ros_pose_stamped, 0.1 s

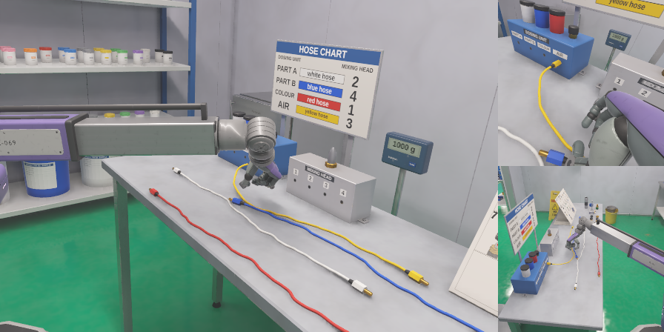R 811 -136 55, -29 31 -90, 86 50 -11, 7, tips 17 29 104, 18 67 105, 6 36 86, -9 31 78, -18 32 70. Base. Camera 455 -1111 479, 32 89 -33, 95 -31 6
pose: {position: {x: 0.8115, y: -0.1357, z: 0.0549}, orientation: {x: -0.495, y: -0.841, z: -0.061, w: 0.211}}
gripper: {position: 0.0070}
thumb: {thumb_x: 0.0172, thumb_y: 0.0293, thumb_z: 0.1042}
index: {index_x: 0.0176, index_y: 0.0665, index_z: 0.1052}
middle: {middle_x: 0.0065, middle_y: 0.0361, middle_z: 0.0863}
ring: {ring_x: -0.0090, ring_y: 0.0313, ring_z: 0.0782}
little: {little_x: -0.0183, little_y: 0.0322, little_z: 0.0704}
base: {forward: 0.0000, left: 0.0000, turn_left: 0.000}

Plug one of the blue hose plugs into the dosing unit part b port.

pose: {position: {x: 0.8069, y: -0.1564, z: 0.0384}, orientation: {x: -0.450, y: -0.865, z: -0.052, w: 0.218}}
thumb: {thumb_x: 0.0165, thumb_y: 0.0291, thumb_z: 0.1045}
index: {index_x: 0.0172, index_y: 0.0663, index_z: 0.1052}
middle: {middle_x: 0.0065, middle_y: 0.0361, middle_z: 0.0860}
ring: {ring_x: -0.0091, ring_y: 0.0311, ring_z: 0.0774}
little: {little_x: -0.0175, little_y: 0.0324, little_z: 0.0707}
